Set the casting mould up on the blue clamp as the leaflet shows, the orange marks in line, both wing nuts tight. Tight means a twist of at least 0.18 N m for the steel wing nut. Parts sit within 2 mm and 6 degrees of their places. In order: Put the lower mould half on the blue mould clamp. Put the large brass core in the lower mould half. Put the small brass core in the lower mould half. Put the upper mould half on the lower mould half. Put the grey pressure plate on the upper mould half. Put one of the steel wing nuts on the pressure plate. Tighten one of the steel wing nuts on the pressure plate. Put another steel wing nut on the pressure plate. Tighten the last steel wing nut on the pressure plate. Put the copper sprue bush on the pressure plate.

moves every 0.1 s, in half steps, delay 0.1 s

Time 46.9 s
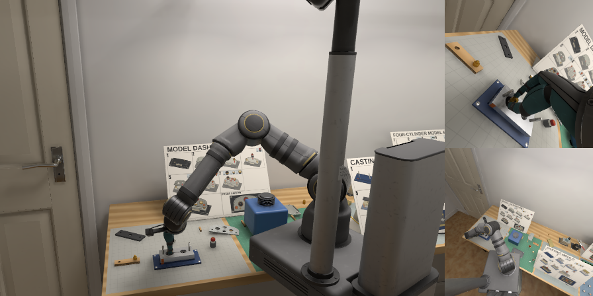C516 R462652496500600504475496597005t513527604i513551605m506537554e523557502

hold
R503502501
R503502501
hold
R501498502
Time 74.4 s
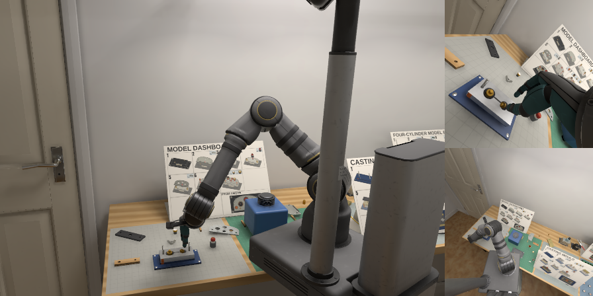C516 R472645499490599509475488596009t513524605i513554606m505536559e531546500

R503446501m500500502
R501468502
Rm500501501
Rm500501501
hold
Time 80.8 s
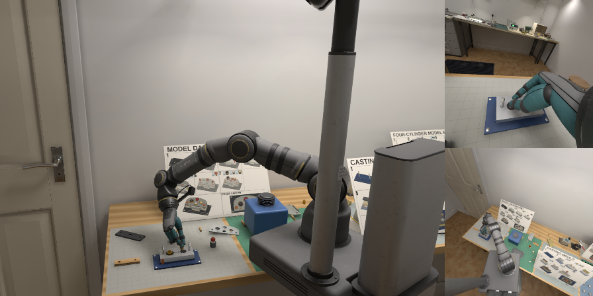C516 R471649499547587484469500405000t513532605i514546606m505537556e518572508

Ri501496498m500500501
hold
Rt501505499
hold
hold
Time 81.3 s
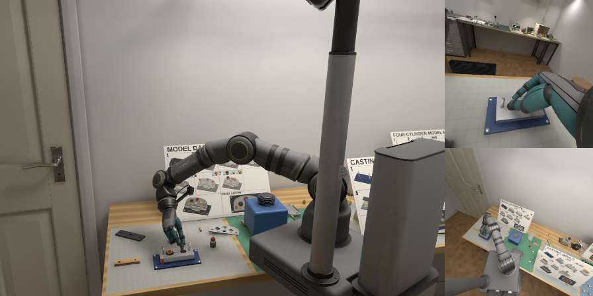C516 R471649499548586485470500404000t513532605i514546605m505537557e518573507

R501500502497504492500
R501500502494506483500e487536494
R501502502494506477500
R500504500493506479500
R501506502494506483500
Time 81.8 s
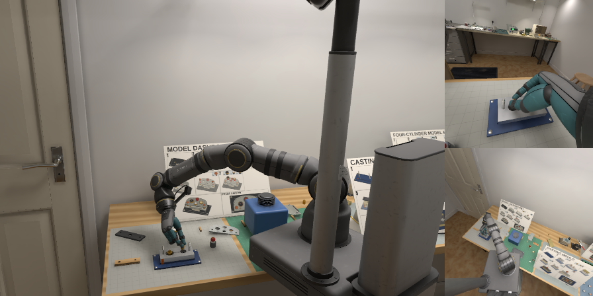C516 R471649499556581481467500405000t513532605i514546605m505537557e516578506

R503506503496504489500
R503504501
R500504500
hold
hold
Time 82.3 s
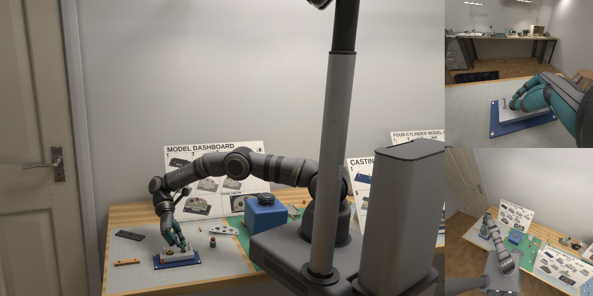C516 R471650499561576478465501406000t513532605i514546605m505537557e515585507

R503498501
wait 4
R503500501
hold
R503500501
R503500501
hold
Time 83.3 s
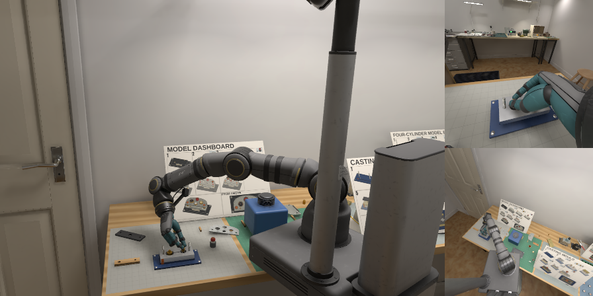C516 R471651499561576478465500406000t513532605i514546605m505537557e515585507

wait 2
R503500501
R503502501
hold
R501502502
R501502502
R501504502
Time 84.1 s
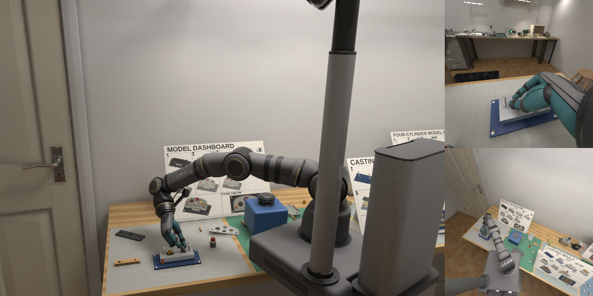C516 R471651499561576478465500406000t513532605i514546605m505537557e515585507

R502504499
hold
hold
R501500502
hold
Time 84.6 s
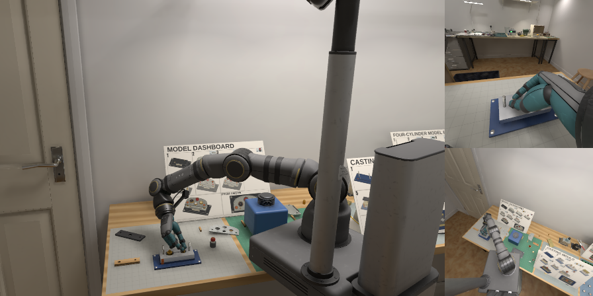C516 R471652499561576478465500406000t513532605i514546605m505537557e515586507

hold
hold
Rt501504499i500497499
Rt500501500i500499500
Rt500499500i500501500
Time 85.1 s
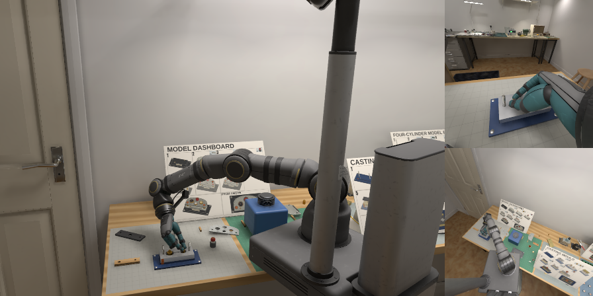C516 R471652499561576478465500406000t513532605i514547605m505537557e515587507

Rt500499500i500501500
Rt500498500i500502500
Rt500497500i500503500
Rt500494500i500505500m500500501
Ri499505500m500499503
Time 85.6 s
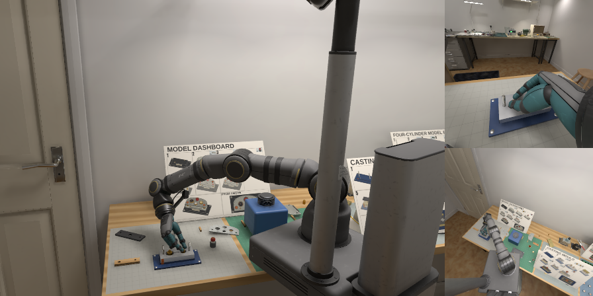C516 R471652499561576478465500406001t513529605i514549606m505537557e515587507

Rm500500504
Rm500500504
Rm500500502
Rm500500502
hold
R503496501
R503492501
